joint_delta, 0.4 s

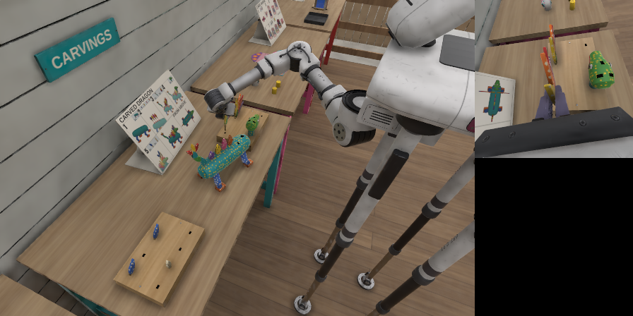R joints 40 106 -106 104 -107 100 135, 775 -62 163, 19 -63 -76, -96 -28 0, 7. Torso joints 672. Base. Camera 217 802 933, 34 -60 -72, -86 -51 2

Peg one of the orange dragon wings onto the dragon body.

R544543536622472454424493 B500500500
